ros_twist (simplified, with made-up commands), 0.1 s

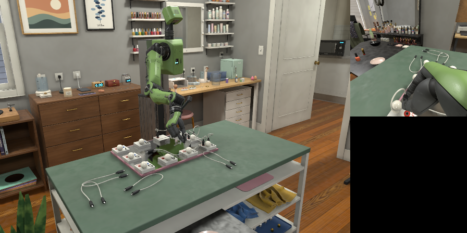R 627 -597 933, 58 -2 -81, 0 -100 2, 1, tips 14 34 125, 16 56 126, 6 45 66, -10 43 58. Base. Camera 1377 -1556 1415, -61 74 -29, 77 63 -2

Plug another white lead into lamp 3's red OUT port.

twist: {linear: {x: 0.002, y: -0.001, z: -0.077}, angular: {x: -0.05, y: 0.01, z: 0.11}}
gripper: {position: 0.000}
thumb: {thumb_x: 0.000, thumb_y: 0.000, thumb_z: 0.000}
index: {index_x: 0.000, index_y: 0.000, index_z: 0.000}
middle: {middle_x: 0.000, middle_y: 0.000, middle_z: 0.000}
ring: {ring_x: 0.000, ring_y: 0.000, ring_z: 0.000}
cmd_vel: {linear: {x: 0.000, y: 0.000}, angular: {z: 0.00}}
